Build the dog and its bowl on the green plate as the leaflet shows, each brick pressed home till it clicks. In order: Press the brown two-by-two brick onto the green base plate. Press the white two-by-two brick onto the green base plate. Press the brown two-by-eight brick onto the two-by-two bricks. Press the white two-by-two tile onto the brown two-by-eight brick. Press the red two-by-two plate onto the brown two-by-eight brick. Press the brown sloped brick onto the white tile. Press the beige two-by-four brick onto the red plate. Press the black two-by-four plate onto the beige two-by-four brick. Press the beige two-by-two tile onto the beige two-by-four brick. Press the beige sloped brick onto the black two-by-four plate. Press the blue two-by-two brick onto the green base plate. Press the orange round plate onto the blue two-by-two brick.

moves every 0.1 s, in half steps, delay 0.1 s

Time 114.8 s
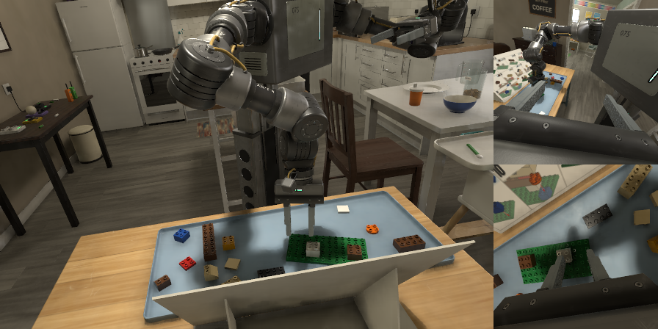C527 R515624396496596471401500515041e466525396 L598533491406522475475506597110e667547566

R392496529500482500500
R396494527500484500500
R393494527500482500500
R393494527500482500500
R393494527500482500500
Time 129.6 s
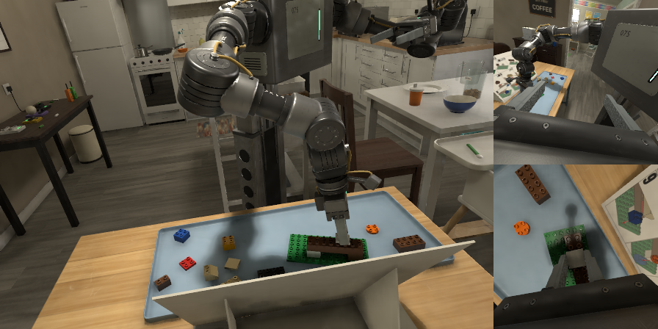C527 R545627390517597486478490403031e479530394 L598533491406522475475506597110e667547566

R496502499
R494502497
R494502497
R494502497504500496500
R496504499507500490500
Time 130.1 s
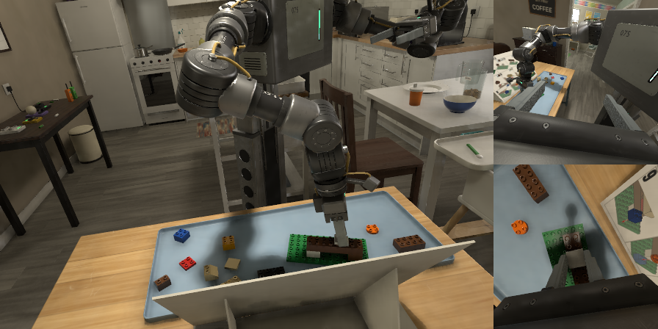C527 R544628389519597487478491403031e477530395 L598533491406522475475506597110e667547566

R496504499510500484500
R499504499511500483500
R499504499507500487500
R499506499
R500512500
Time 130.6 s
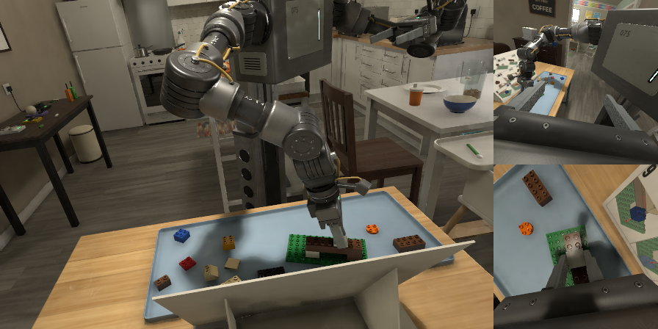C527 R544628389529595493477500403031e470531396 L598533491406522475475506597110e667547566

R500518500
R499518499
hold
R499508499
R499504499
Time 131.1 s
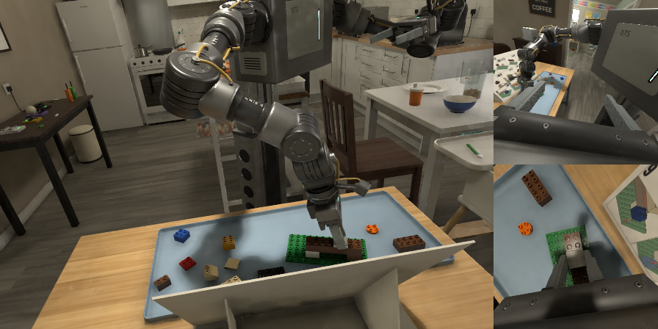C527 R544629389529595493477500403031e470531396 L598533491406522475475506597110e667547566

R499502499
hold
R500502500501500501500
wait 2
R500502500501500501511
hold
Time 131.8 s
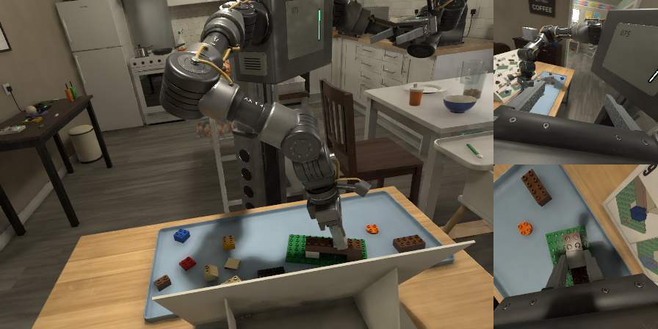C527 R543629389529595493477500403031e470531396 L598533491406522475475506597110e667547566

hold
hold
R496484501
R490458502500502500500
R465446502500508500500
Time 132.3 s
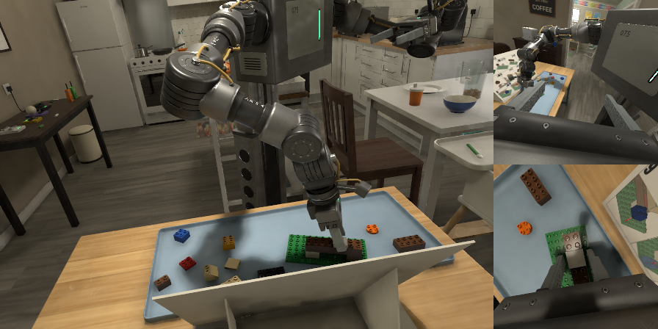C527 R543628389529596494477500403042e470531396 L598533491406522475475506597110e667547566

R429454501500514500500
R400472503500516500500
R388488503500518500500
R387500505500520500500
R388502503500520500500
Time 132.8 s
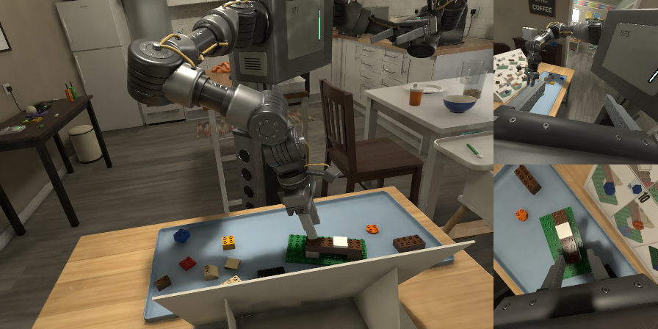C527 R522619390528596490465500406042e447522404 L598533491406522475475506597110e667547566

R388502503500520500500
R388502503500520500500
R387502505500522500500
R387502505500522500500
R387502505500520500500
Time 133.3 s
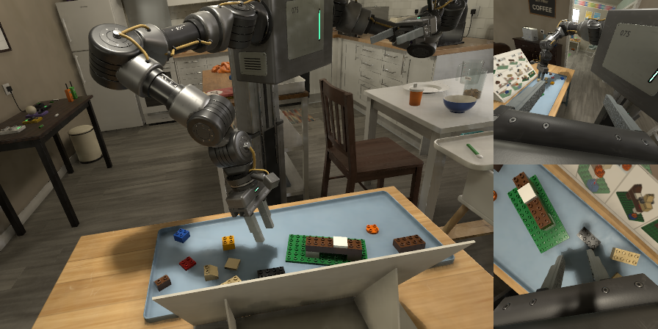C527 R493619391525596484448500415042e427514417 L598533491406522475475506597110e667547566

R388502503500520500500e444468555
R388502503500520500500e449474556
R388502503500520500500
R387508505500520500500
R388518506500518500500
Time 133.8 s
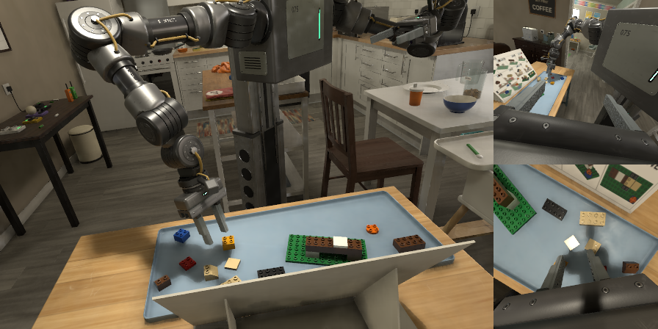C527 R468620392522596481435500424042e417507429 L598533491406522475475506597110e667547566

R411528503500514500500
R446538501500510500500
R477534500500506500500
R494518500
hold
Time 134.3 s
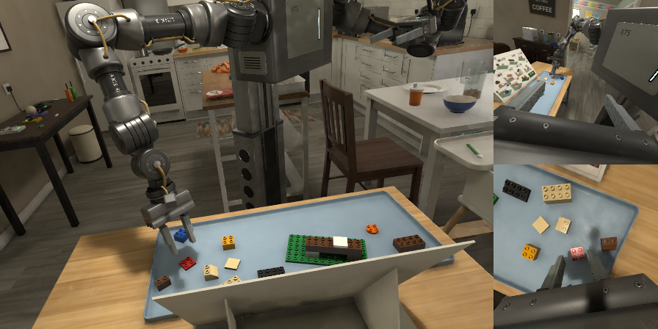C527 R449627393520596479427501432042e415506431 L598533491406522475475506597110e667547566

hold
hold
hold
R501530499
R503558500500498500500
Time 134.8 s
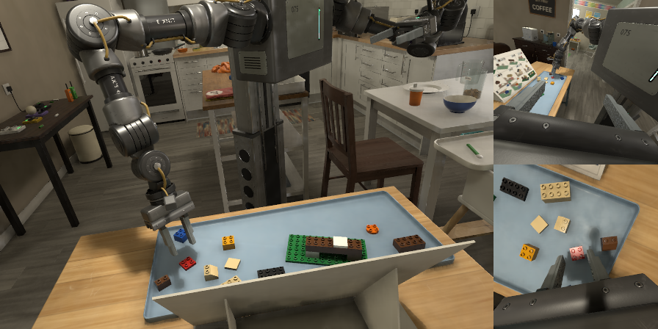C527 R449628393520595478427500432042e416507430 L598533491406522475475506597110e667547566

R503564500
R500546500
R499526501
R500510503e515506484 Le501500499
R500502503
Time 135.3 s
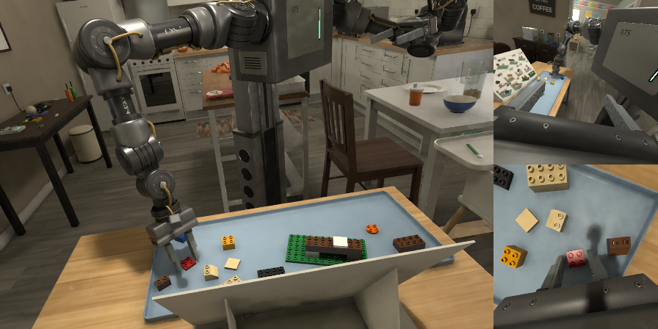C527 R449640392521596479427500431042e423513422 L598533491406522475475506597110e667547566

hold
hold
R500500500500500500480
hold
hold
